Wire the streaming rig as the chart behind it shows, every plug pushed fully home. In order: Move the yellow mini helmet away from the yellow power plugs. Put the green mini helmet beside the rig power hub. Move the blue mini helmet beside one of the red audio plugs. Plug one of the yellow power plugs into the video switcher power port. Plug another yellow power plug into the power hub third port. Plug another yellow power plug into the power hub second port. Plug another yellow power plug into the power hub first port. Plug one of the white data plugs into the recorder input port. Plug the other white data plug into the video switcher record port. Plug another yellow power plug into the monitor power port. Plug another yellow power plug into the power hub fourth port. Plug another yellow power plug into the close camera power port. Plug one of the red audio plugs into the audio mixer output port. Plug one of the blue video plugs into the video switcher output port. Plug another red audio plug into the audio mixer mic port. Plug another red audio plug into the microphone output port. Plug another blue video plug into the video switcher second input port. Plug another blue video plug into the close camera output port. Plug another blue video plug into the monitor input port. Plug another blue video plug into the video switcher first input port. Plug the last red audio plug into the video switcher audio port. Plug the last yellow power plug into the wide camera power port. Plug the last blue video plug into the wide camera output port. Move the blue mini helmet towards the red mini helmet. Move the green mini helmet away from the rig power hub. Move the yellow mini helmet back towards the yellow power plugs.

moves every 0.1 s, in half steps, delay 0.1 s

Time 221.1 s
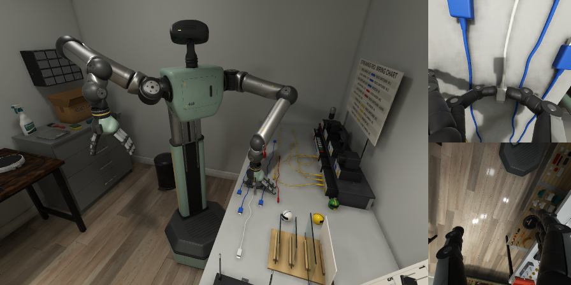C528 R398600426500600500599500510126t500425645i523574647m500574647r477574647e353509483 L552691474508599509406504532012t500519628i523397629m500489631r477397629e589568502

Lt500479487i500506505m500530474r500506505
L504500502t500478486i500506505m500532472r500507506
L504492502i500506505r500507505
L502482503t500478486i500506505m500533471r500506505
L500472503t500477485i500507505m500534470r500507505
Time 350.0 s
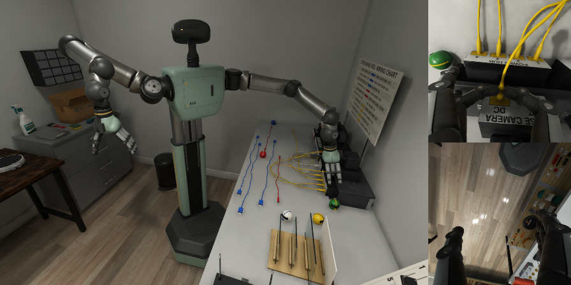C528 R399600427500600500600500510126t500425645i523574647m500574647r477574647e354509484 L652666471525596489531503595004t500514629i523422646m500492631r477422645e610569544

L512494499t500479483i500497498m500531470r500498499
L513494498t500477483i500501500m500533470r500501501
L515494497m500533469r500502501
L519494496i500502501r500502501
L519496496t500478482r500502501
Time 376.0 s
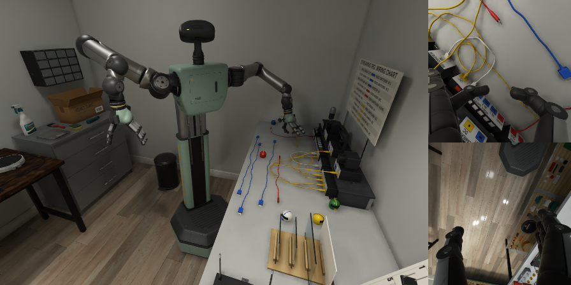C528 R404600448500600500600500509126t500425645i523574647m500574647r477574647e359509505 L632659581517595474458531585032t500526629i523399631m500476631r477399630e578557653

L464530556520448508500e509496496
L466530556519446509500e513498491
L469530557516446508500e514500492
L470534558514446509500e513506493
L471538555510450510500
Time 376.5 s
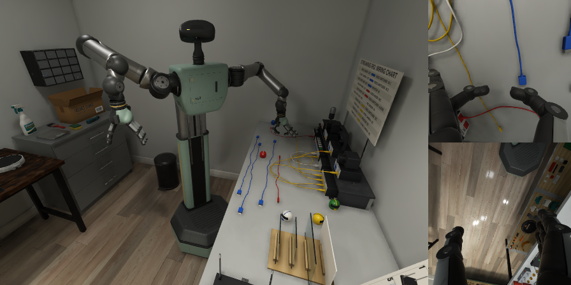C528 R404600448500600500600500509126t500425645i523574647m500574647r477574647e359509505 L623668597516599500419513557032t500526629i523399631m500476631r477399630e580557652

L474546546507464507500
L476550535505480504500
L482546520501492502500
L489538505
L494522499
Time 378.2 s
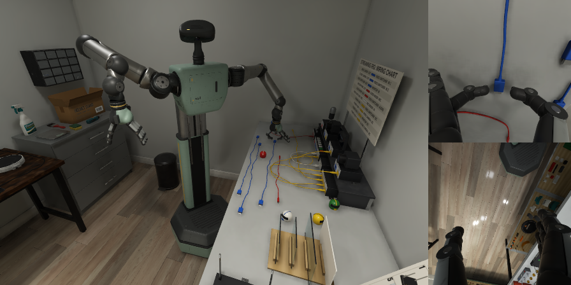C528 R404600448500600500600500509126t500425645i523574647m500574647r477574647e359509505 L616684607509599509406505533032t500526629i523399631m500476631r477399630e585560649

L506528505500502500500e526496479
L502524503e529492475
L500518503e520496480
L500508500e510498490
L500506500499500498500
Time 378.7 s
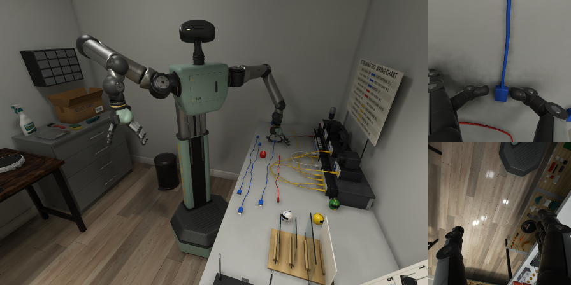C528 R404600448500600500600500509126t500425645i523574647m500574647r477574647e359509505 L618691609508599509406505535032t500526628i523399631m500476630r477399630e591559644

Lt500500502
hold
Lt500499502i500498498m500501501
Lt500496502m500505501
hold
hold
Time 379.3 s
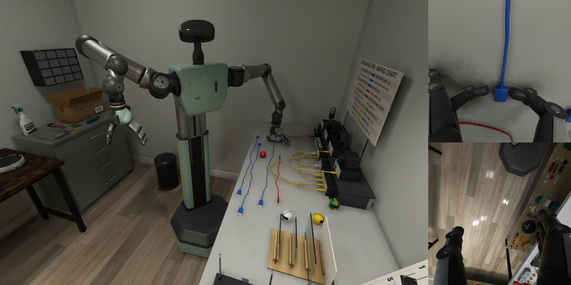C528 R403600448500600500600500509126t500425645i523574647m500574647r477574647e359509505 L617691609508599509406505535030t500525628i523399631m500477630r477399630e591559643

Lm500505500
Lt500498501m500505500
Lt500498501m500505500
Lt500497501m500505500
Lm500504500
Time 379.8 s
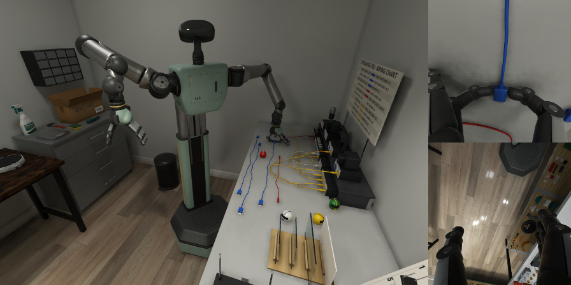C528 R403600448500600500600500509126t500425645i523574647m500574647r477574647e359509505 L617691609508599509406505535020t500522628i523400631m500484630r477399630e591559643

Lt500498500i500498498m500506498r500499499
Lt500489495i500501501m500518489r500502501
Lt500481489i500504503m500528477r500505504
L503504500t500479488i500507505m500530475r500507505
L503496500t500478487i500508506m500532474r500506504
L501488502i500506505r500504503e500490500
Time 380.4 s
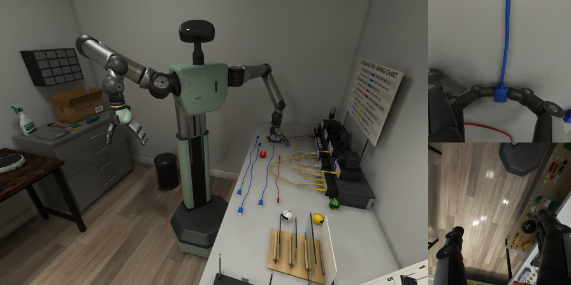C528 R404600448500600500600500509126t500425645i523574647m500574647r477574647e359509505 L617691608509599508406505535015t500520627i523401632m500487629r477406636e591559643

L500478503i500506505m500533473e502480499
L498470501t500481489i500507505m500530477r500501500e495482506
L497462500t500484491m500526481r500502501e483484514
L497462500t500488494i500507504m500521486r500503502e477488519
L498476501t500490495i500505503m500518489r500499500
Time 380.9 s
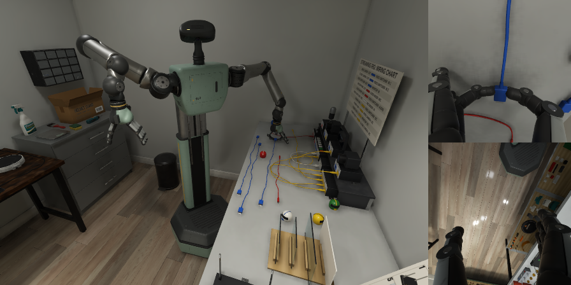C528 R404600448500600500600500509126t500425645i523574647m500574647r477574647e359509505 L618685608509599508406505535015t500519628i523411640m500486631r477414642e589555645

Li500505503r500497498
hold
Lr500496498
Li500492494r500491494
Li500484489
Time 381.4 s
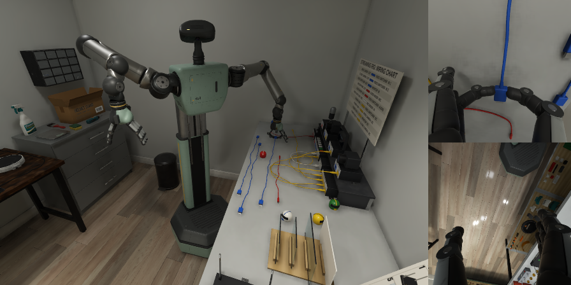C528 R404600448500600500600500509126t500425645i523574647m500574647r477574647e359509505 L618682608509599509406505535015t500519628i523417643m500486631r477416643e587554647

Li500483488r500489492
L500498500i500486489r500489491
Lr500489491
hold
hold
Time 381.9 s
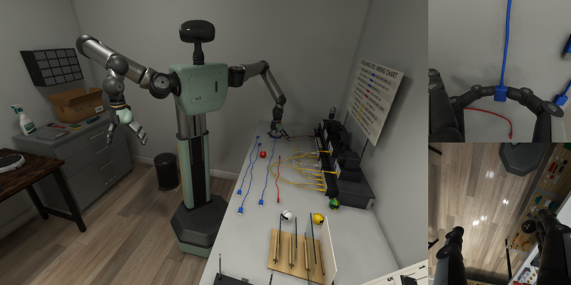C528 R404600448500600500600500509126t500425645i523574647m500574647r477574647e359509505 L618682608509599509406505535015t500519628i523399631m500486631r477401633e587554647

hold
hold
hold
L502476513500502500500
L505450528500504500500
L505438541500514500500
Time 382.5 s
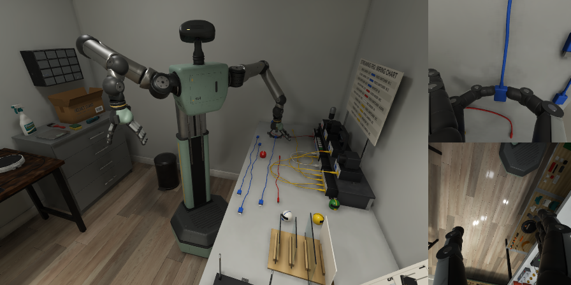C528 R404600448500600500600500509126t500425645i523574647m500574647r477574647e359509505 L618680609509599509407505535015t500519628i523399631m500486631r477397629e585553648

L509434550500526500500e440468536
L516440563500534500500e439462532
L520448572498536501500e448462523
L524462578500536503500e460470516
L530474582500538503500e474476509
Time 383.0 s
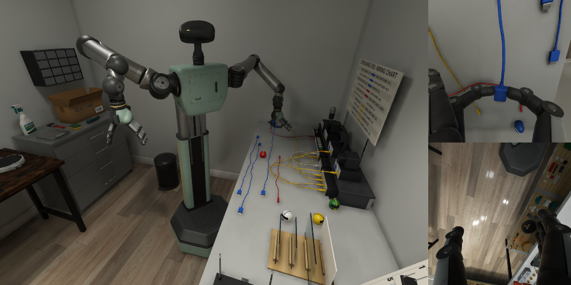C528 R404600448500600500600500509126t500425645i523574647m500574647r477574647e359509505 L622664624511599506418506557015t500519628i523399631m500486631r477397629e570543656

L539482575500538500500
L548486559499536498500
L548490502499536498500
L543496447499538498500
L536502417502538499500
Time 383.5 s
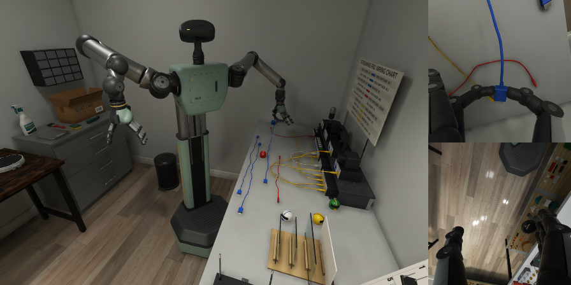C528 R404600449500600500600500509126t500425645i523574647m500574647r477574647e359509505 L633659639512599501443506582015t500519628i523399631m500486631r477397629e569539656

L531506413502536499500
L531510413499536498500e546520474
L531512416499536498500e546522472
L532512415500538500500e550522467
L531514416500538500500
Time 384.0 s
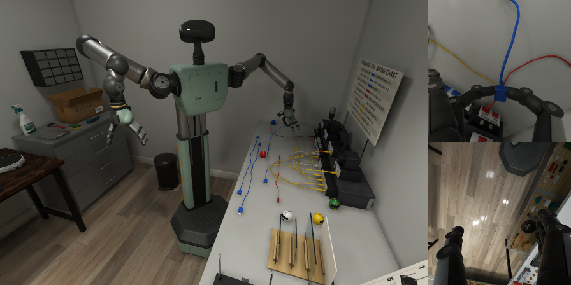C528 R404600448500600500600500509126t500425645i523574647m500574647r477574647e359509505 L642662616513599497475507597015t500519628i523399630m500486631r477397629e582543649

L531516416498536501500
L531516416498536501500
L531514416500538500500
L532514418500536500500
L534522417500532500500
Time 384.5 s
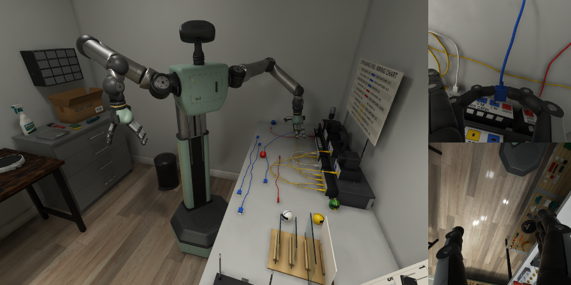C528 R404600448500600500600500509126t500425645i523574647m500574647r477574647e359509505 L651666593510599492511507599015t500519628i523399630m500486631r477397629e597549637

L535530418500528500500
L536544430500520500500
L537556449502512499500
L532562469
L526556489499502498500
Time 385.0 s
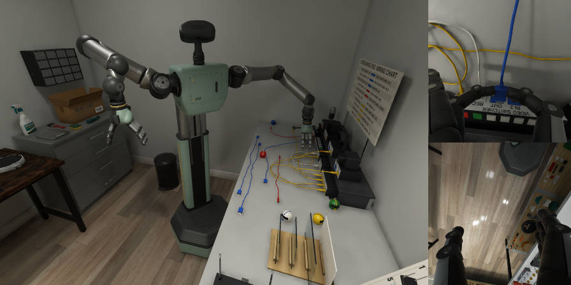C528 R404600448500600500600500509126t500425645i523574647m500574647r477574647e359509505 L661677572507599491533507594015t500519628i523399630m500486631r477397629e609561619

L519542499
L513526498
L506512498
L502502499
hold
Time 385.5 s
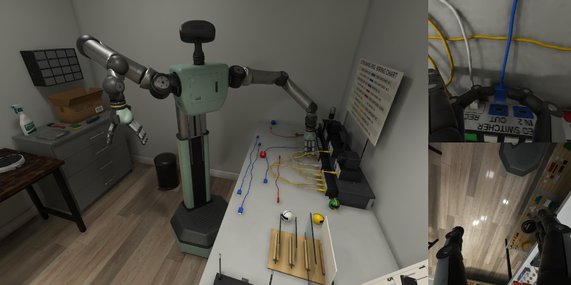C528 R404600448500600500600500509126t500425645i523574647m500574647r477574647e359509505 L666688570507599490534507594015t500519628i523398630m500486631r477397629e612568611

hold
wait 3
L497496502
hold
hold
hold
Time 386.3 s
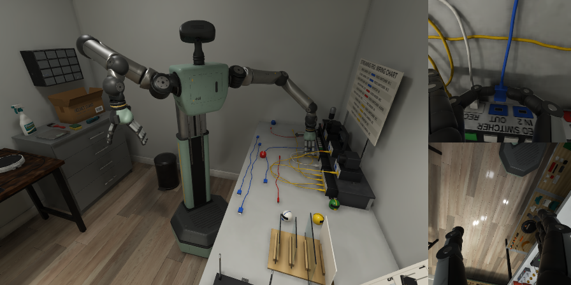C528 R404600448500600500600500509126t500425645i523574647m500574647r477574647e359509505 L666688570508599490534507594015t500519628i523398630m500486631r477397629e612568611

L505500496500502500500
L513502493
L517500493500502497500
L515498494
L514498495
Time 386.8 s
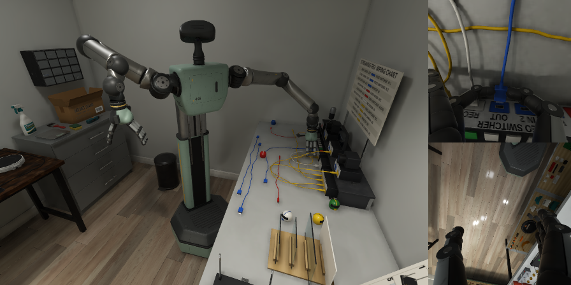C528 R404600448500600500600500509126t500425645i523574647m500574647r477574647e359509505 L669688569508599490535506593015t500519628i523398630m500486631r477397629e613569609

L510498497
L507498500
L504498499
L504498499
L506498498
